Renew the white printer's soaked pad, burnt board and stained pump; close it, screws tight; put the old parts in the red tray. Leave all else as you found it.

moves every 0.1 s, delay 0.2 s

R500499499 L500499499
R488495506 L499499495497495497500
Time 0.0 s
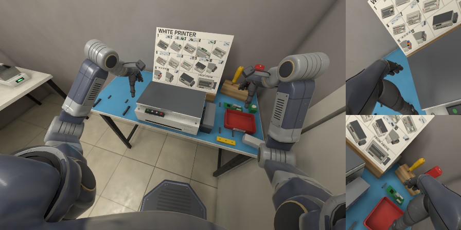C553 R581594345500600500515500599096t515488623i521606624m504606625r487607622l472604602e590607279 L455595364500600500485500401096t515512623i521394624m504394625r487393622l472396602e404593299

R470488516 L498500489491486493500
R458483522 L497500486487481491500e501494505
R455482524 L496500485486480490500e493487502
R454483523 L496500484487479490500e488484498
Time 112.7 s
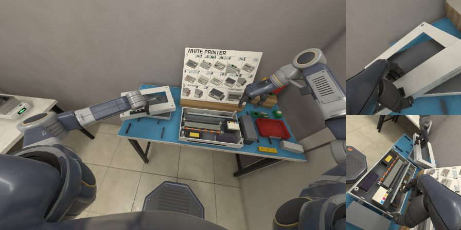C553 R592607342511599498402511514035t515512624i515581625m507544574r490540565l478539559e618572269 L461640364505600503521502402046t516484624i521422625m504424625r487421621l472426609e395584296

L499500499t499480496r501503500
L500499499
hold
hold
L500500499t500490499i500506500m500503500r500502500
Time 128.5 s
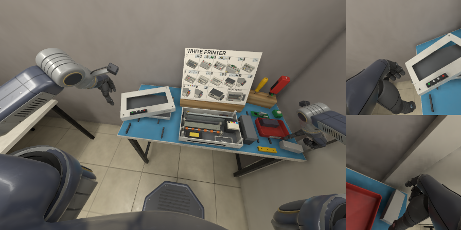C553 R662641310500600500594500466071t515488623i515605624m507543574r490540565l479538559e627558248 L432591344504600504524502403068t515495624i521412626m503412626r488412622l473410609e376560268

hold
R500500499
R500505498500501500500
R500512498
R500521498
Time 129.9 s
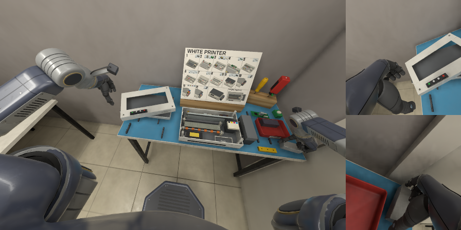C553 R663652310500600500594500466071t515488623i515605624m507543574r490540566l479539559e626565250 L432591344504600504524502403068t515495624i521412626m503412626r488412622l473410609e376560268

Rt500502501i500495501
Rt500504502i500494503m500500498r500500498l500500499
Rm500500497r500500497l500500497
Rt500508501i500492502m500500497
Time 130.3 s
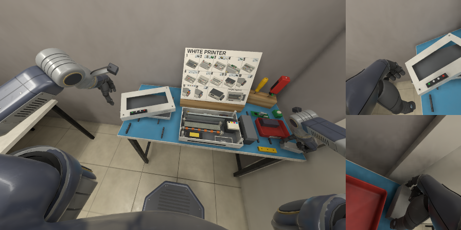C553 R662652310500600500594500466059t515497624i515599625m507543574r490540566l479539559e626565249 L432591344504600504524502403068t515495624i521412626m503412626r488412622l473410609e376560268

Ri501492501m500500497r500500497
Rm500500497r500500497l501501498
Rm500500497l501501498
Ri500495501m500500497r500500497l501501498
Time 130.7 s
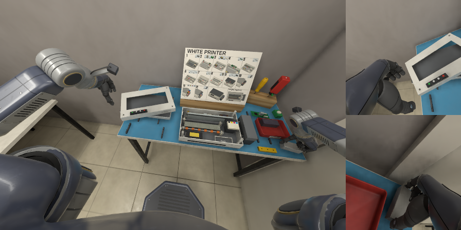C553 R663652310500600500594500466057t515498625i515597626m507543570r490540562l479539556e626565249 L432591344504600504524502403068t515495624i521412626m503412626r488412622l473410609e376560268

R500498499e500498503
R500492499m500501498r500501498l500501498e500493501
R498484500e501488500
R488474501
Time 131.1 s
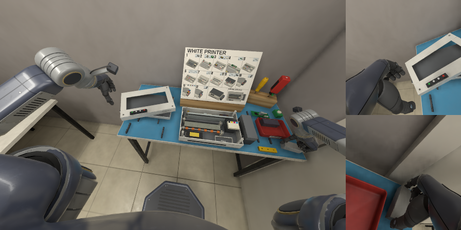C553 R662651310500600500594500466056t515499625i515596626m507544567r490540559l479540554e626563250 L432591344504600504524502403068t515495624i521412626m503412626r488412622l473410609e376560268

R474470501500498500500
R463472502500497500500
R455480503500497500500
R452484504500497500500e498487507
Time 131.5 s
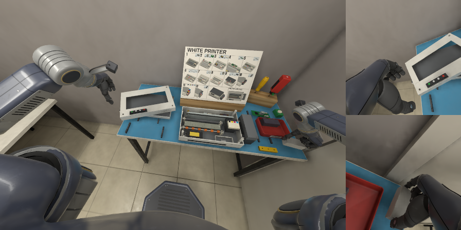C553 R655639310500600500595500467056t515500625i515596626m507544566r490541558l479541553e627556248 L432590344504600503524502403068t515495624i521412626m503412626r488412622l473410609e376560268

R452484505500497501500e497488511
R452484505499497501500e496491514
R452485504499497500500e495495517
R452484504500497500500e494493518
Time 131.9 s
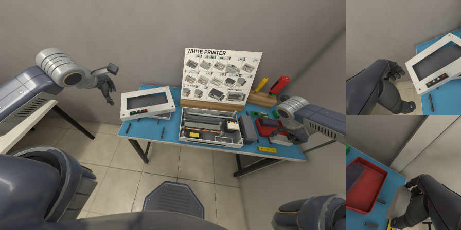C553 R634633313500600500596500472055t515500625i515596626m507544566r490541558l479541553e626551250 L432591344504600503524502403068t515495624i521412626m503412626r488412622l473410609e376560268

R452484503500497501500e494494518
R452484504500497501500e492496522
R452484504500497500500e490497525
R452484504499496500500t501505500r499501499e486493529
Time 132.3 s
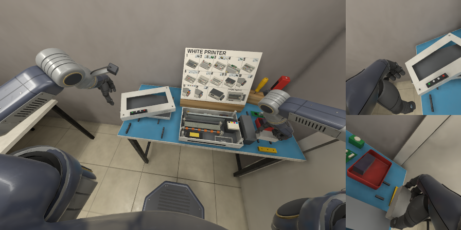C553 R613626315500600500597500476055t515500625i515596626m507544566r490541558l479541553e624549257 L432591344504600503524502403068t515495624i521412626m503412626r488412622l473410609e376561268

R452484504499496501500e483490530
R452485504500497501500e480488531
R453488504500497500500e477489532
R454498503500497500500e471486534
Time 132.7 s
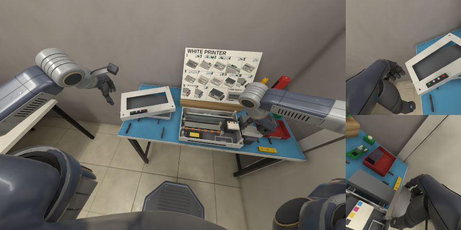C553 R592619317500600499598500482055t515501625i515596626m507544566r490542558l479541553e618545269 L432591344504600503524502403068t515495624i521412626m503412626r488412622l473410609e376560268

R459511503500497501500e467486533
R475529502e478502525
R491540500e490520517
R500532499e495519510
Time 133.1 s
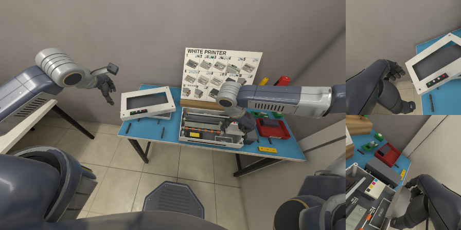C553 R573621319500600500599500486055t516501625i515596626m507544566r490542558l479541553e606539283 L432591344504600504524502403068t515495624i521412626m503412626r488412622l473410609e377560268

R502517499e497511505
R501506498e500504501
R500501498500500500500e501503500
Re499501501
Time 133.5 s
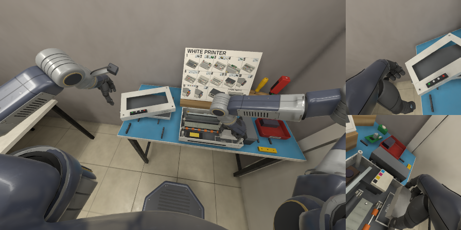C553 R572633319500600499599500486054t516501625i515596626m507544566r490542558l479541553e603546288 L432591344504600503524502403068t515495624i521412626m503412626r488412622l473410609e376560267

hold
hold
R500503500498500501500
R500508500496500501500
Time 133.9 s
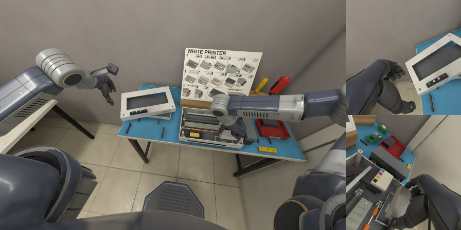C553 R572633319500600499599500486054t516501625i515596626m507544566r490542558l479541553e603546289 L432591344504600503524502403068t515495624i521412626m503412626r488412622l473410609e377560267

R500514500497500500500
R500520499
R500523499
R501521499
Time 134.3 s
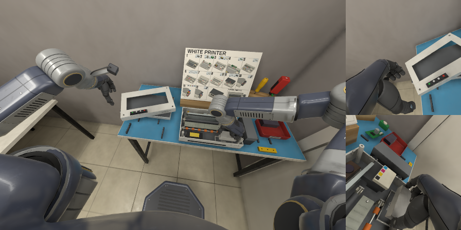C553 R572638319499600495599500486054t516501625i515596626m507544566r490542558l479541553e602549290 L432591344504600503524502403068t515495624i521412626m503412626r488412622l473410609e377561267

R501512499
hold
hold
R500500498
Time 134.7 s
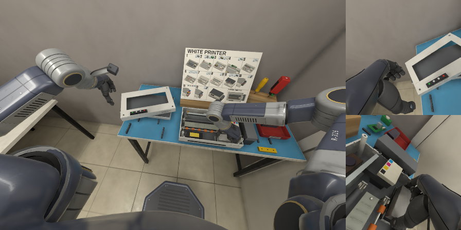C553 R572645319499600495599500486054t516501625i515596626m507544566r490542558l479541553e601555291 L432591344504600503524502403068t515495624i521412626m503412626r488412622l473410609e376561267

R500501498
R501502498
R501503498
R501503500
R501502502
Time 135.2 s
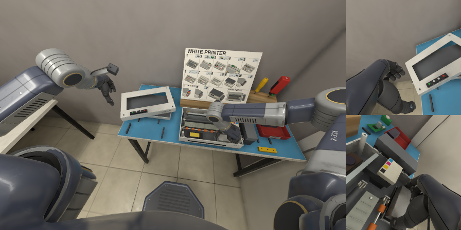C553 R572646319500600495599500486054t516501625i515596626m507544566r490542558l479541553e602555291 L432591344504600503524502403068t515495624i521412626m503412626r488412622l473410609e377561267

R500502500
R500502497e497500502
R500503497e499499501
R500504499
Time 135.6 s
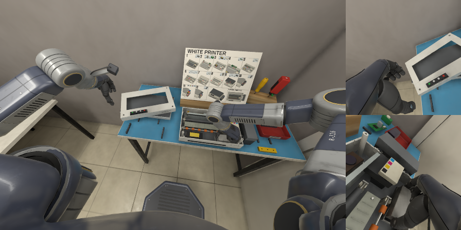C553 R572647319500600495599500486054t515501625i515596626m507544566r490542558l479541553e601556292 L432591344504600504524502403068t515495624i521412626m503412626r488412622l473410609e377561268

R500504500
R500503500
R500502499
hold
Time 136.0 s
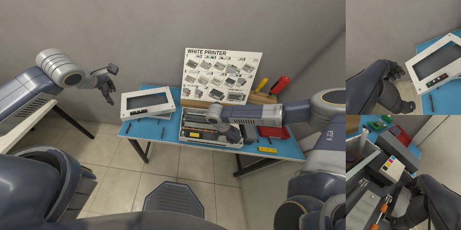C553 R572649319500600495599500486054t516501625i515596626m507544566r490542558l479541553e601557292 L432591344504600503524502403068t515495624i521412626m503412626r488412622l473410609e376560267

hold
Ri500497500
Rt500501500i500499500
Rt500499500i500501500
Rt500498500i500502500
Rt500496500i500503500
Rt500496500i500504499
Rt500490499i500505499m500499504r500500502l500498502
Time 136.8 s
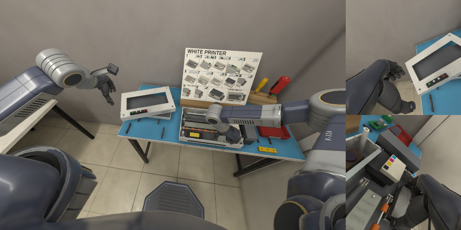C553 R572649319499600495599500486057t516499625i515597626m507544566r490542558l479541553e601557292 L432591344504600503524502403068t515495624i521412626m503412626r488412622l473410609e377561267

Ri500504499m500499505l500499504
Ri501506498m500500506r500499506
Rm500500505l500500503
Ri500502499r500499504
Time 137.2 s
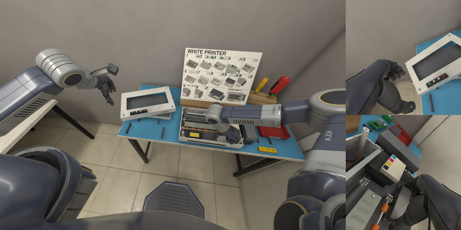C553 R572649319500600495599500486067t515490624i515601625m507543569r490542559l478540554e601557292 L432591344504600503524502403068t515495624i521412626m503412626r488412622l473410609e376561267

Rt500499500r500499503l500500502
Rr500500502
hold
Rr500500501
Rl501499501
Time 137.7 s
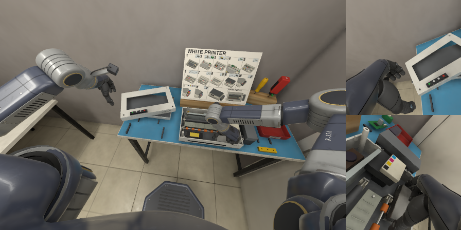C553 R572649319500600495599500486072t515488623i515605623m507543574r490540566l478540558e601557292 L432591344504600503524502403068t515495624i521412626m503412626r488412622l473410609e377561267

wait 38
R501497499t500501500i500498501
R501487499t500509501i500484502
R500477499t500511501i500482502
R500472499t500515501e502480496
R501470499t500513500i500490499
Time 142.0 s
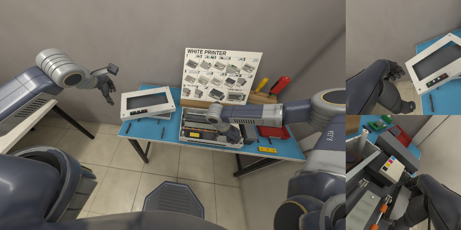C553 R572647319500600495599500486067t515490624i515602625m507543574r490540566l479539559e601556292 L432591344504600503524502403068t515495624i521412626m503412626r488412622l473410609e376561267

R500461500t500513500i500489500
R500454502500499500500t500513500i500488500
R499462512500493500500t500512500i500489500e498477495
R497476521500487500500t500511500i500495500e494483500
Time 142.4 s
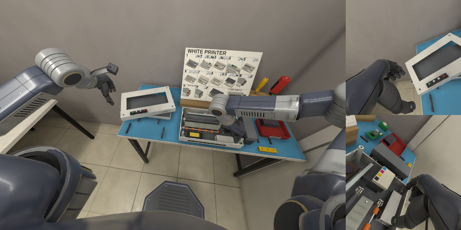C553 R572633319500600495599500486041t515507624i515583625m507543574r490540566l479539559e603546289 L432591344504600503524502403068t515495624i521412626m503412626r488412622l473410609e377560267

R495488524500480500500t499500500i500499500e495490501
R496495523500474500500t500504499i501492499m500500499r500500499l500500499e499495499
R496500524500472501500t500501500i500498500m500500501l501500500e499496499
R496501526501472501500t500504500l500500501e501497498
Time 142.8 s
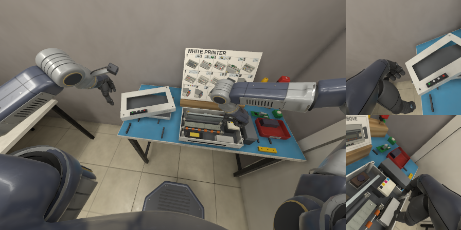C553 R571621327500600495600500505024t515519624i515574625m507543574r490540566l479539559e602539288 L432591344504600503524502403068t515495624i521412626m503412626r488412622l473410609e377560268

R496502528501472500500t500506499i500495499m499500500l501500500e502500498
R495504529501472500500t501515497i502484496m500500497r500500497l500500498e503502498
R495504529501472501500t500503500i500497500m500500499r500501500l500500499e503502498
R495504528501472501500t500497501i499507501m500500501r500500501l500500501e505503497
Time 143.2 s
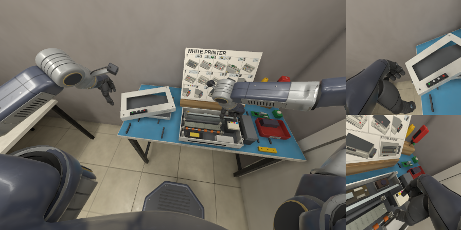C553 R569621339502600495589501546020t515522624i515570625m506543574r490540566l479539560e602537287 L432591344504600504524502403068t515495624i521412626m503412626r488412622l473410609e376560268

R494504526502472501500e506504496
R494505522501472501500i499506501
R494505519501472501500
R492505517501472501500t500499500
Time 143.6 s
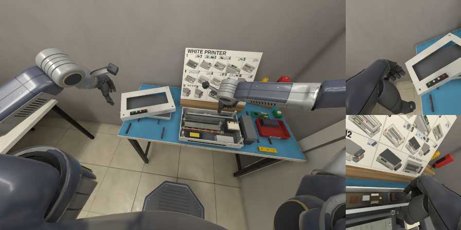C553 R566623351503600497561501579017t515524624i515570625m506543574r490540566l479539559e604538286 L432591344504600503524502403068t515495624i521412626m503412626r488412622l473410609e377560267

R492505514501472501500e507506495
R493505511501472501500e507504494
R494504507501472501500e508506493
R495503504500472501500e508509494
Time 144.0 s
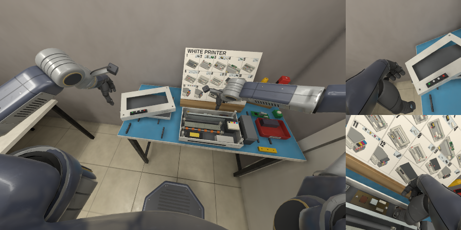C553 R563626360503600498523501597020t515523624i515571626m506543574r490540566l479539560e607542283 L432591344504600504524502403068t515495624i521412626m503412626r488412622l473410609e376560267

R495502502500472501500e508510494
R495503502500472501500e508516495
R494503501500471501500
R495503500500471501500
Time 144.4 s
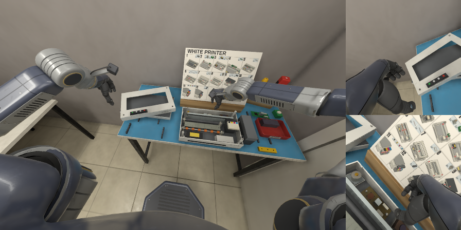C553 R560627362503600499480501598020t515522624i515571626m506543574r490540566l479539560e610544281 L432591344504600504524502403068t515495624i521412626m503412626r488412622l473410609e376560267

R495504499500471500500
R494504498500471500500
R493503497500471501500e495528505
R493503497500471501500e491523508
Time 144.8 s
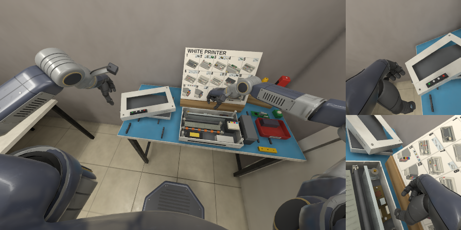C553 R558629363502600500441501581020t515522624i515571626m506543574r490540566l479539560e613558279 L432591344504600504524502403068t515495624i521412626m503412626r488412622l473410609e376560267

R493503496501471500500e488518512
R493504495500472500500
R493504495500472500500
R494504494500474500500
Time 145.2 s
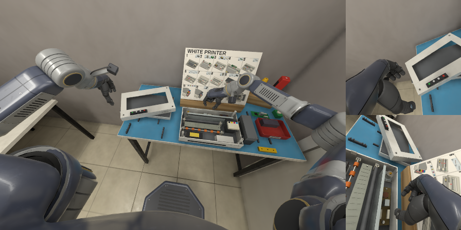C553 R554630362500600500412500548020t515522624i515571626m506543574r490540566l479539560e610568282 L432591344504600503524502403068t515495624i521412626m503412626r488412622l473410609e376560267

R496502496500484500500
R499500498500494500500
hold
hold
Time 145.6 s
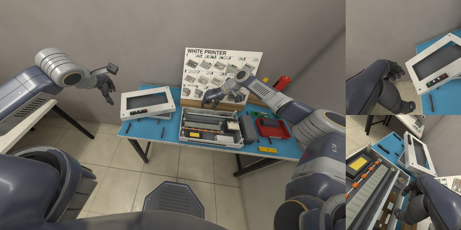C553 R552632360500600500401500515020t515522624i515571626m506543574r490540566l479539560e604572288 L432591344504600503524502403068t515495624i521412626m503412626r488412622l473410609e377560267

R501505499
R500513499499500500500e495505503
R500521499e494508503
R501527499e493513503
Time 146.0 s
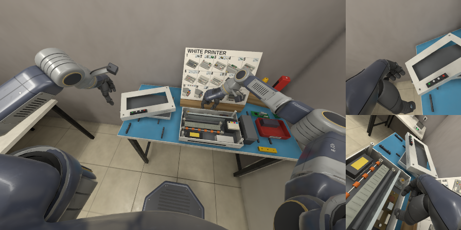C553 R552633361500600500401500514020t515522624i515571626m506543574r490540566l479539560e603573288 L432591344504600504524502403068t515495624i521412626m503412626r488412622l473410609e376560267

R500530499e492516502
R500528499e492514502
R501517499
hold
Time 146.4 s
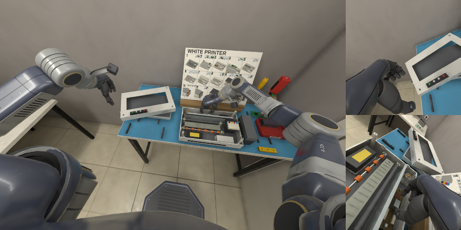C553 R552644360500600499401500514020t515522624i515571626m506543574r490540566l479539560e601578289 L432591344504600503524502403068t515495624i521412626m503412626r488412622l473410609e376560267

hold
hold
hold
Rt500504500i500495500
Ri500494500
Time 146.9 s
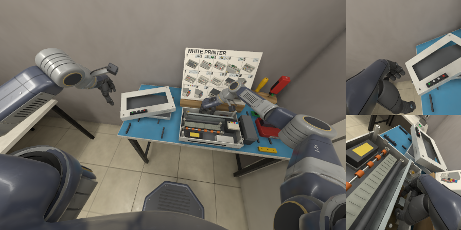C553 R552649360500600499401500514020t515522624i515571626m506543574r490540566l479539560e600580289 L432591344504600504524502403068t515495624i521412626m503412626r488412622l473410609e376560267

Rt500504500i500494500
Rt500504500i500494500
Ri500494500
Rt500503500i501494500
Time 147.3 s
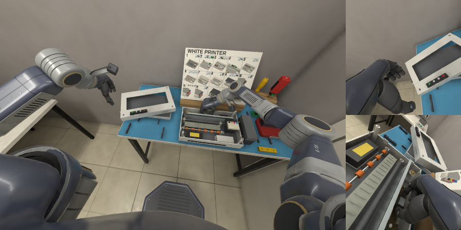C553 R552649360500600499401500514013t515526624i515566626m506543574r490540566l479539560e600580289 L432591344504600503524502403068t515495624i521412626m503412626r488412622l473410609e376560267

Rt500504500i501493499
Ri500498499
Rt500503499i500495498
Rt500508498i501490497m500500498r500500498l500500498
Rt501513496i503484495m500500497r500500497l501500497
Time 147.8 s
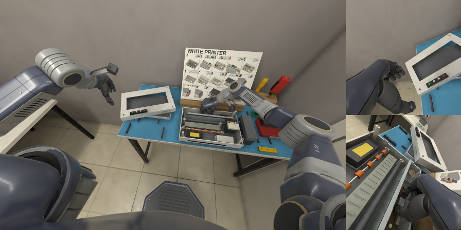C553 R552649361500600499401500514008t515529625i516561626m506543574r490540566l479539560e600580289 L432591344504600503524502403068t515495624i521412626m503412626r488412622l473410609e377560267

Rt501513496i503484495
Rt501514496m500500497r500500497l501501497
Rm500500497r500500497
Rm500500497l500500498
Rm500500497r500500497l500500498
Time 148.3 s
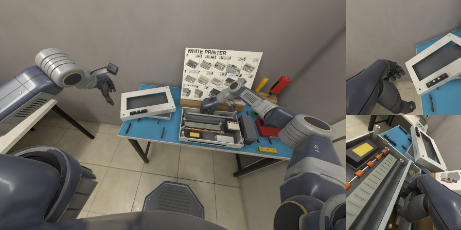C553 R552649360500600499401500514007t515530624i516560626m506544571r490540563l479539557e600580289 L432591344504600503524502403068t515495624i521412626m503412626r488412622l473410609e377560267

hold
R500497498m500500497r500501497l500501498
R500482498
R501465499m500500497r500501498l500501498
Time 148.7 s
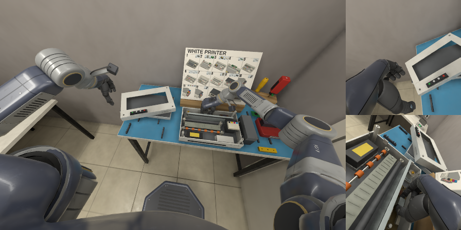C553 R552649360500600499401500514007t515530624i516560626m506544567r490540559l479540554e600580289 L432591344504600503524502403068t515495624i521412626m503412626r488412622l473410609e377560267

R501457499
R500456498e506477500
R500453499t502514496m500501498r500501499l500501499e505474500
R503452498500501500500e506474498
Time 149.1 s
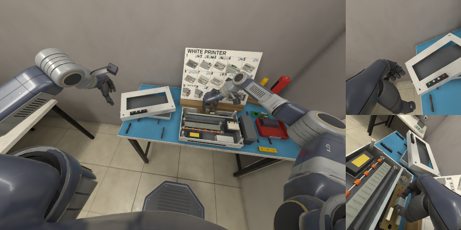C553 R552634360500600500401500514007t515530624i516560626m506544564r490541557l478541552e603575289 L432591344504600504524502403068t515495624i521412626m503412626r488412622l473410609e376560267

R512463495500506500500e512480490
R521477492500512500500r499501499
R524489492500519500500
R523497492500525501500
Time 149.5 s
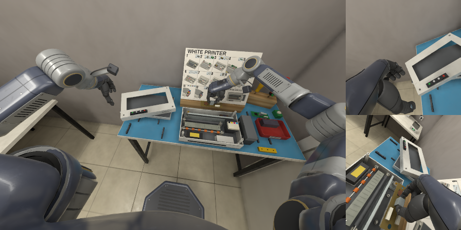C553 R556617359500600500402500521007t515530624i516560626m506545563r490542556l478542551e607565286 L432592344504600503524502403068t515495624i521412626m503412626r488412622l473410609e377561267

R524502491500527501500e522493470
R526504491500527500500e519489471
R527505490500527500500e516488472
R528505490500527500500
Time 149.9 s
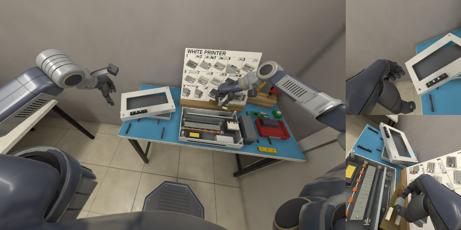C553 R566616356500600500416500555007t515530624i516560626m506545563r490542556l478542551e617561274 L432591344504600503524502403068t515495624i521412626m503412626r488412622l473410609e376560267

R529506490500527500500
R530506490500527500500
R530506489500528500500e505477480
R529506490500528500500e501473486
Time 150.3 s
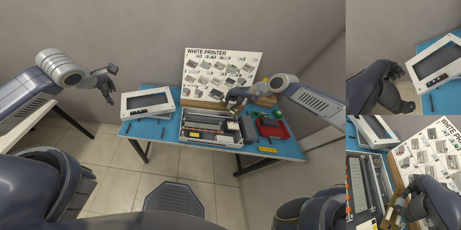C553 R578619352500600500446500584007t515530624i516560626m506545563r490542556l478542551e623555262 L432591344504600503524502403068t515495624i521412626m503412626r488412622l473410609e376560268

R528506490500527500500e499476490
R529506490500527500500e501489489
R529506490500528500500e504504488
R529507490500528500500e504505489
